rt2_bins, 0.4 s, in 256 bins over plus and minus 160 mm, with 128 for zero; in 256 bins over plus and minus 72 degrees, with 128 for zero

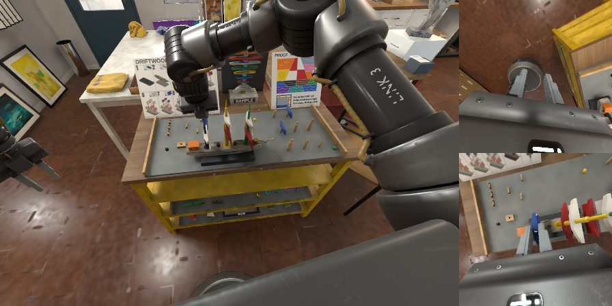R 652 -61 1049, 47 -11 -88, -13 -99 5, 13. L 526 423 1001, -11 -9 -99, 67 -74 0, 35. Base. Camera 125 -19 1455, 62 -17 -76, -26 -97 0

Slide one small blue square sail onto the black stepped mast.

0 129 128 120 128 128 128 255 128 128 128 128 128 128 174 128 128 128
